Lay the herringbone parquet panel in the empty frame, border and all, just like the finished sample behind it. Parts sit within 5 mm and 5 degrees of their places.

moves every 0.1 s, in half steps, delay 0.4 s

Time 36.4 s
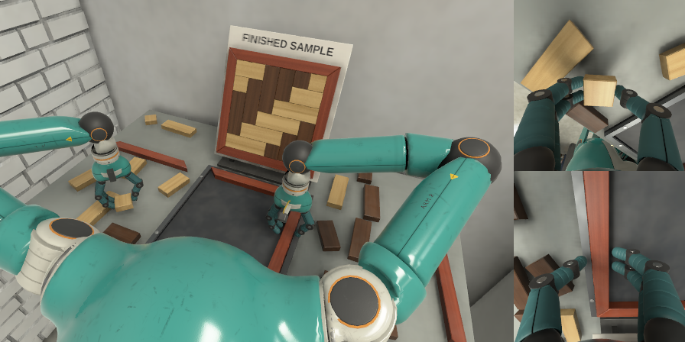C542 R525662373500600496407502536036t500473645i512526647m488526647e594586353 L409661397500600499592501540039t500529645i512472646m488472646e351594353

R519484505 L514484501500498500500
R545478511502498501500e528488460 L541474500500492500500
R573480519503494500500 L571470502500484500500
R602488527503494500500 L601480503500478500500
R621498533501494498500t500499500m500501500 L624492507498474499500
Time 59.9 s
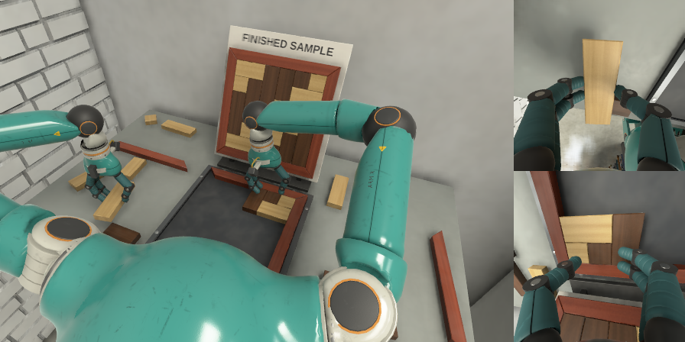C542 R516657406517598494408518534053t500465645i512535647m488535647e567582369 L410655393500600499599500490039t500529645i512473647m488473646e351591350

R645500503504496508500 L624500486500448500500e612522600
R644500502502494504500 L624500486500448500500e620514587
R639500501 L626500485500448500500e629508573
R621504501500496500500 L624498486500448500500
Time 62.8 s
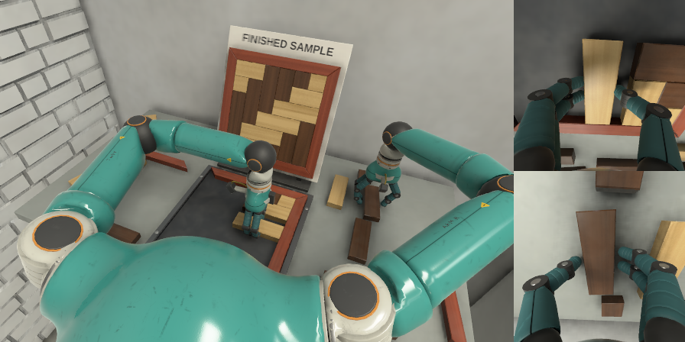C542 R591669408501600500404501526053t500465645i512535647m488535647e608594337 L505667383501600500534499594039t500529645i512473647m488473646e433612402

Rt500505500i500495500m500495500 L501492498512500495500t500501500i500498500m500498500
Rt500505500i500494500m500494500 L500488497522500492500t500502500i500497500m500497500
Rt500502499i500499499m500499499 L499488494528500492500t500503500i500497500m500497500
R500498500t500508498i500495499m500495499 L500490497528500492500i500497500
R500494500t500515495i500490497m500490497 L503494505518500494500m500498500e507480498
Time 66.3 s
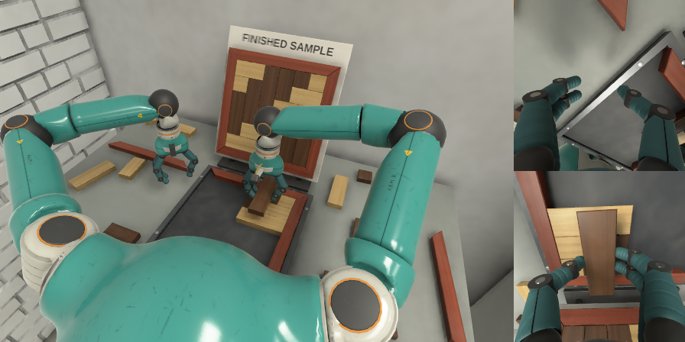C542 R506656399500600500406500535039t500472645i512528646m488528646e571581367 L440657420500600500596500529052t500535646i512466647m488466647e375604386

R491508505 L405504549503540500500
R499504502 L424508538500532500500
L451512524500522500500e497498497
Re503494497 L476514514502512501500
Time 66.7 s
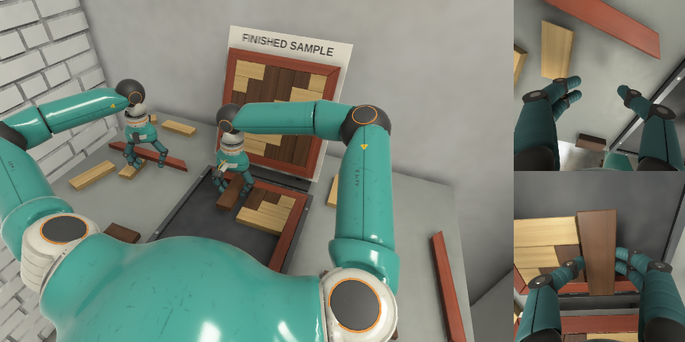C542 R486658404500600500407500536039t500472645i512528646m488528646e553585374 L416657432500600499600500495052t500535646i512466647m488466647e366604378

L491508505
L497504500
hold
hold
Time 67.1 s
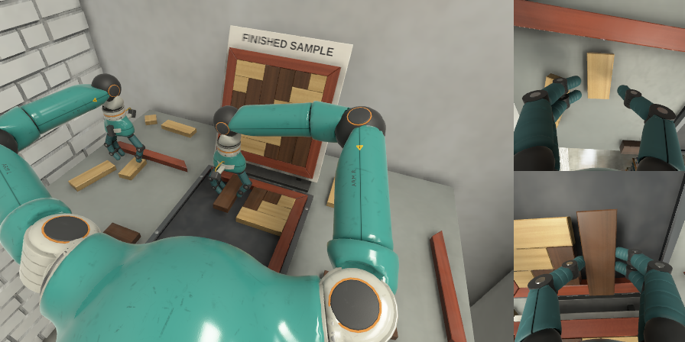C542 R485660404500600500407499536039t500472645i512528646m488528646e552586375 L399658440501600499596499471052t500535646i512466647m488466647e363604376

hold
R500504500498500499500 L504502498500498500500
R500508500 L508506499500496500500
R499518502500500497500 L510514500500494500500
R499524502 L508522499
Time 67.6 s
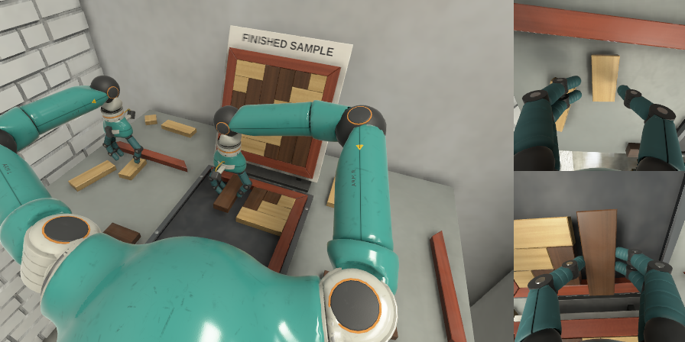C542 R485659404499600500407499536039t500472645i512528646m488528646e552585375 L398659441500600500595500469052t500535646i512466647m488466647e363604376

R500528503 L507528498498496499500
R502524504 L504530498
R503518505 L501528498
R502512504 L500520500
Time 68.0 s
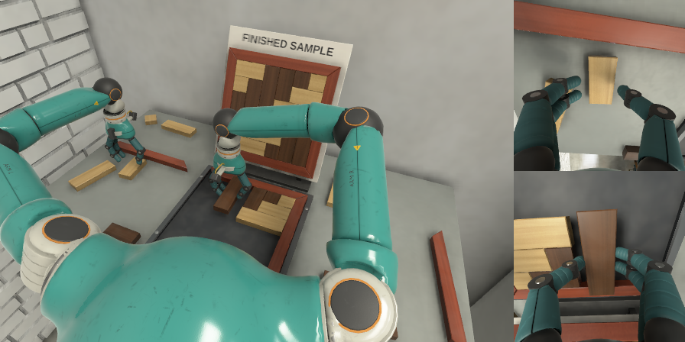C542 R485662405501600500407501536039t500472645i512528646m488528646e551586375 L399662441500600500596500472052t500535646i512466647m488466647e364605376

R500506503 L500510500
hold
hold
hold
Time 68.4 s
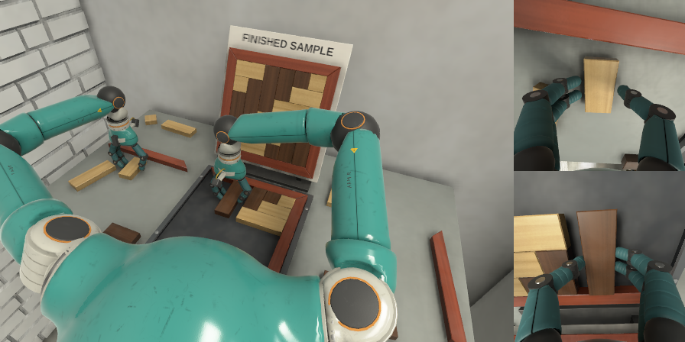C542 R486667406501600500407501536039t500472645i512528646m488528646e551589376 L400667441500600500596500473052t500535646i512466647m488466647e364607376

Rt500508498i500494499m500494499 Lt500495500i500505500m500505500
R500496500500500497500t500499500i500499500m500499500
R499492502495500488500t500498500i500502500m500502500 L500502500t500495500i500505500m500505500
R497488503491500480500t500497500i500503500m500503500 Lt500495500i500506500m500505500
R495486503489500473500i500503500m500503500e432492504 Lt500497499i500503499m500502499
R496488502489502473500t500498500 L500498500t500489497i500508498m500508498
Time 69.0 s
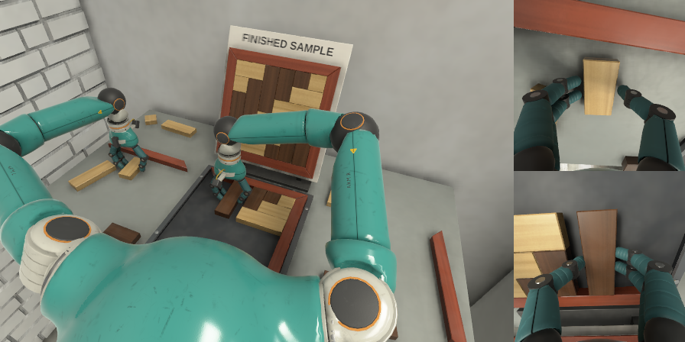C542 R485667406501600500407501536040t500472645i512529646m488529646e551590376 L400668441500600500596500473052t500535646i512466647m488466647e364607376

R503492497493500481500t500498500 L500494500t500482494i500513496m500513496
R515498494496500492500 L500486500t500480494i500515496m500515497
R522502492 L502476501i500515496
R525504492 L502468501t500482495
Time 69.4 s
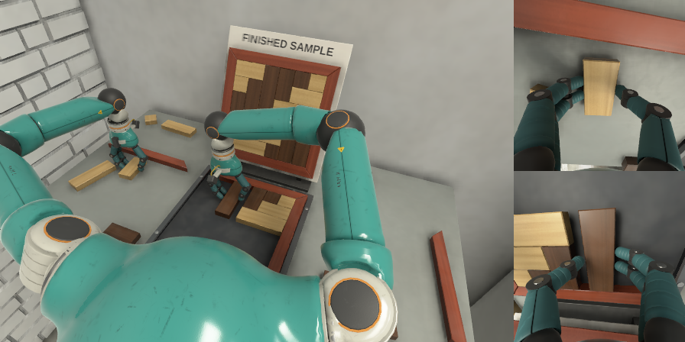C542 R485665406514599494408515536045t500469645i512531647m488531647e542589377 L400668441500600500596500473042t500530646i512471647m488471647e364607376

R519504493 L500470500t500483495
R515502494 L500478500t500484496i500513497m500513497
R508502496 L500488500
Lt500485496i500512497m500512497
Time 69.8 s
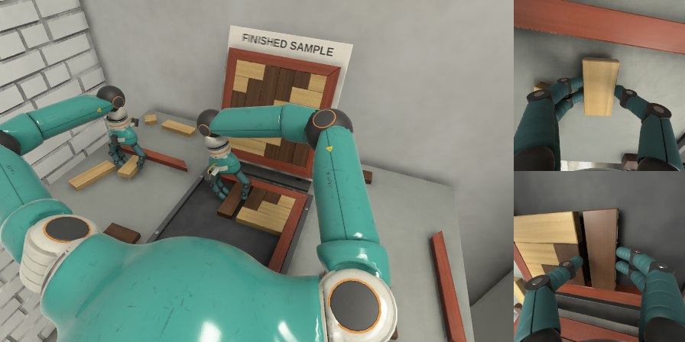C542 R488664405523597491410524536048t500467645i512532647m488532647e539588377 L400666441500600500596500473039t500528645i512472646m488472646e364607376

hold
Lt500486496m500511497
L500498500i500511497
R499494502i500498500m500498500 L506492499499498502500
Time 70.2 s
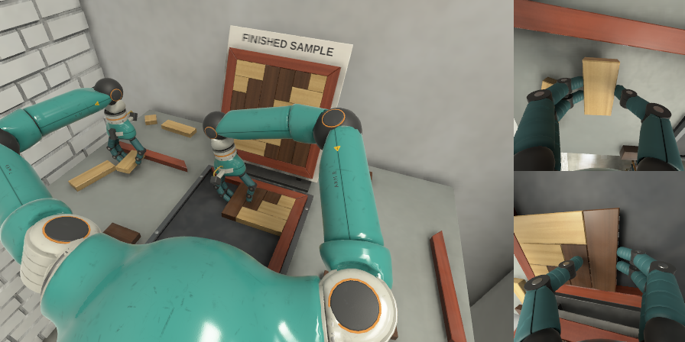C542 R491665404522597491410524535049t500467645i512533647m488533647e542588377 L400661441500600500596499473039t500528645i512472646m488472647e364605376

R495484503 L515484494499492502500
R506466505502498501500 L541474488500478500500
R526454503502496504500m500499500e529468487 L568470478500460500500
R560458506502492507500i500501500 L595480470499444502500
R589470509504488511500i500501500m500501500 L613492464499434502500e537494533
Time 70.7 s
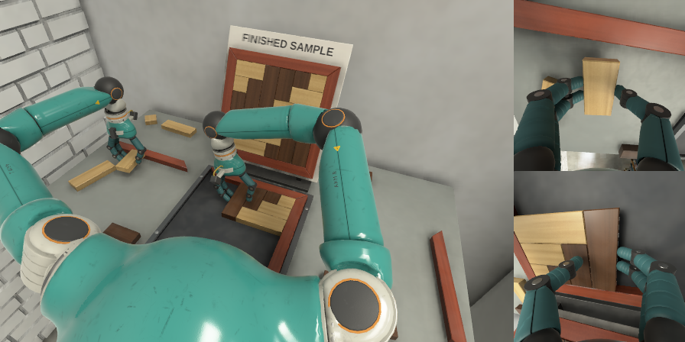C542 R491664404522597491410524536049t500467645i512533647m488533647e542588377 L401660441500600499597500475040t500528645i512472646m488472646e364605377

R615486512504484517500t500499500 L627498460499428502500
R628494512506482518500 L628498461499426502500
R633504512504480517500 L628504458497424500500
R632498513503480515500 L627498460498424499500
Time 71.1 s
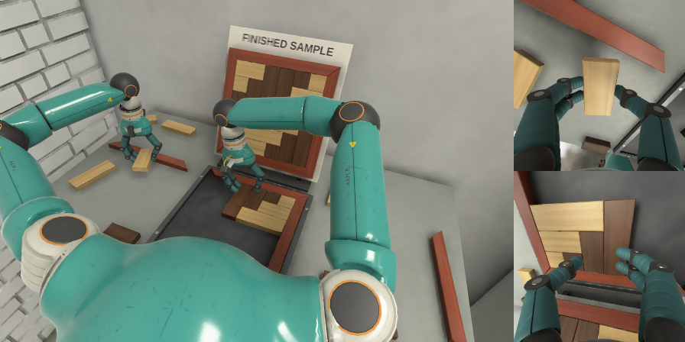C542 R499656405519598493407520532048t500467645i512532647m488532647e549582374 L417655436500600499600500507039t500528645i512472646m488472646e367604380

R632498513501482514500e596516437 L624498460500424500500
R631500515502482510500e579512439 L620500462500428500500e582496542
R629500513502482504500e563516446 L605508465500438500500
R629496513500482500500e550512453 L584508474500448500500
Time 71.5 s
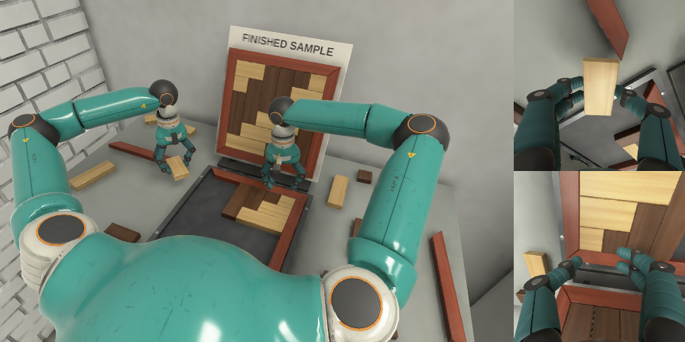C542 R529654409505600499402505517049t500466645i512533647m488533647e583584361 L448655426501600499577500563039t500528645i512472646m488472646e383605392

R629500513498480499500e540516461 L554518482498466499500
R626500514500482500500e533512463 L528516492498482499500
R608502511500484500500 L510514498
R589500509500486497500
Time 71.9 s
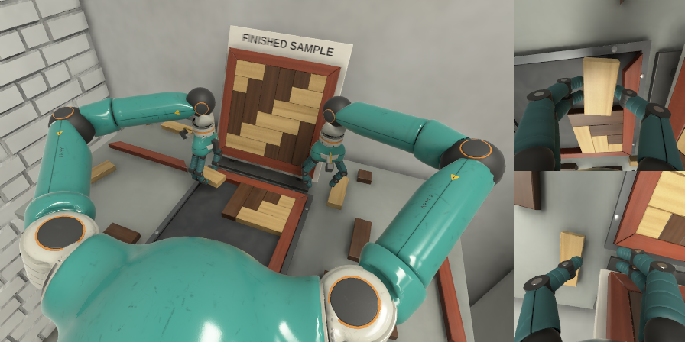C542 R554654411500600500400500506049t500466645i512533647m488533647e595586352 L469656420501600499545500589039t500528645i512472646m488472646e396605398

R555498506 L500500500501500498500
R529500503500496500500
R510500500500498500500
hold
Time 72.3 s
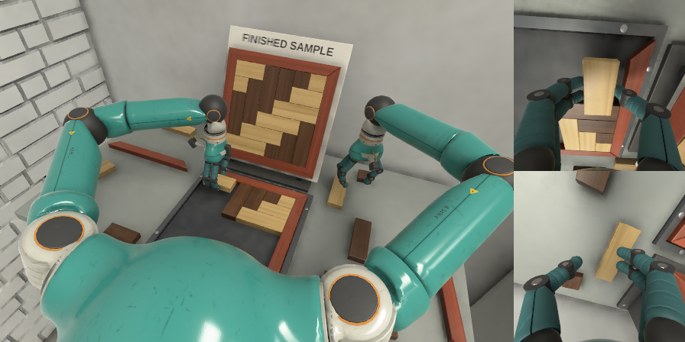C542 R579654414499600500400499493049t500466645i512533647m488533647e602589344 L475659418501600499534501594039t500528645i512472646m488472646e402606400

hold
R499500502 L497502500
L496508502502502501500
L499518502
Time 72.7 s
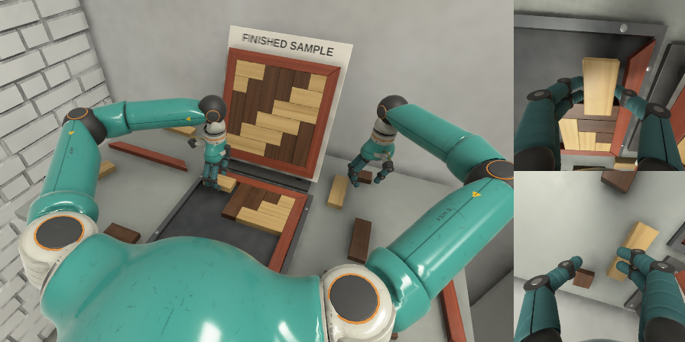C542 R584654415500600500401500490049t500466645i512533647m488533647e603591343 L475659418502600499534500594039t500528645i512472646m488472646e402606400

L500526500
L503528500
L505524497
L507516498
L504512498
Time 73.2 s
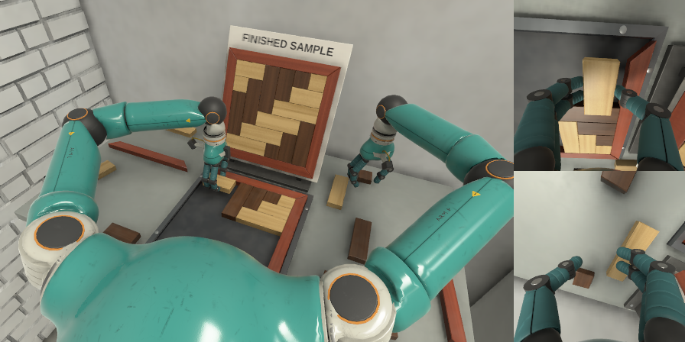C542 R584654415500600500400500490049t500466645i512533647m488533647e603591343 L474661419501600500534500594039t500528645i512472646m488472646e402607400

L503506500
hold
hold
hold
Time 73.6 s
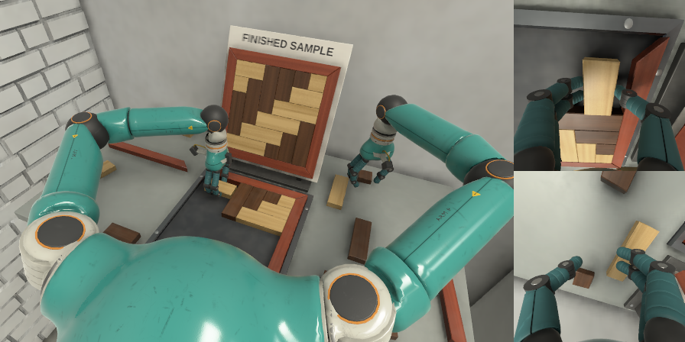C542 R584654415500600500400500490049t500466645i512533647m488533647e603591343 L475666418501600500534500594039t500528645i512472646m488472646e403609400

Lt500493498i500505499m500506499
L498496499503500500500t500501500i500501500m500501500
L500492497514500496500t500502500i500499500m500498500
L498488496524500494500t500502500i500497500m500497500
L498486496528498492500t500502500i500496500m500496500
L500488497528498492500
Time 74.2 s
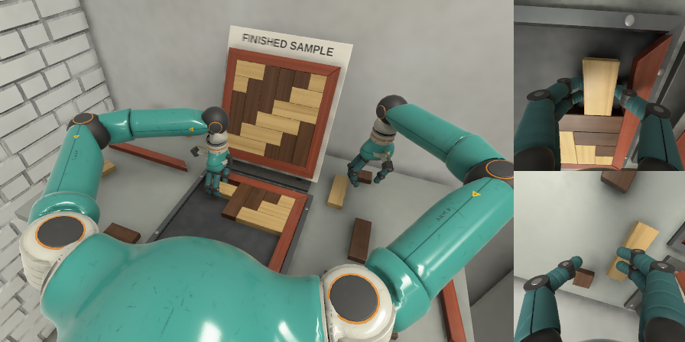C542 R584654415500600500400500490049t500466645i512533647m488533647e603591343 L476667418501600500534499594040t500529645i512472646m488472646e403610400

L503494505518500494500t500502500
L507498514508500496500
L509502520503500500500
L511504522
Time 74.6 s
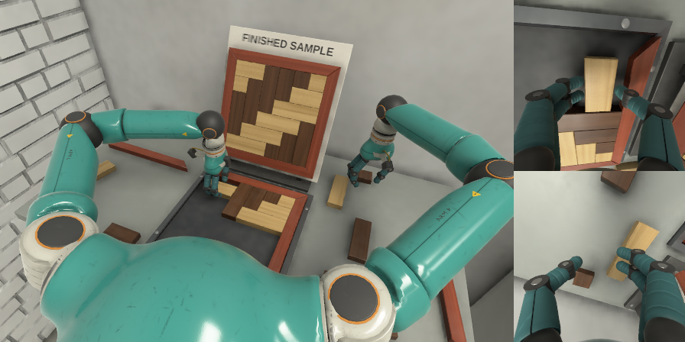C542 R584654415500600500400500490049t500466645i512533647m488533647e603591343 L475665418505599514534485593045t500531645i512469646m488469647e399608399

L507504519
L506502515
L504502508
hold
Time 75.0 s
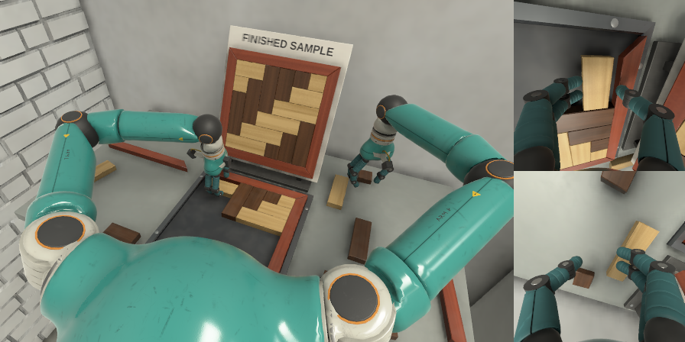C542 R584654415500600500400500490049t500466645i512533647m488533647e603591343 L477664421507597523533475591049t500533645i512468646m488467647e399608399

Li500501500m500501500
hold
Lm500502500
L498494496i500502500
